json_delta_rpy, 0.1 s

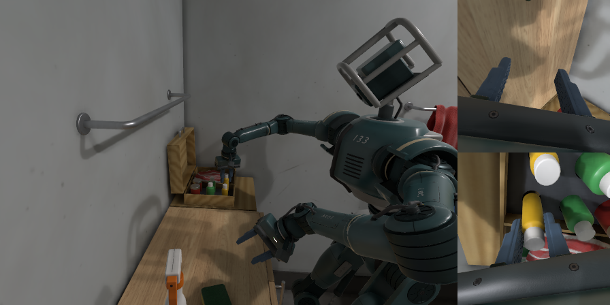R 493 -382 86, 7 -19 -98, 94 35 0, 27. L 432 152 101, 66 -30 -69, 63 -29 72, 58. Base. Camera 513 781 585, -2 -95 -30, -100 1 3

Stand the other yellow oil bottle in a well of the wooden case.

{"right": {"position": {"x": 0.1, "y": 0.0, "z": -1.4}, "grip": 0.22}}
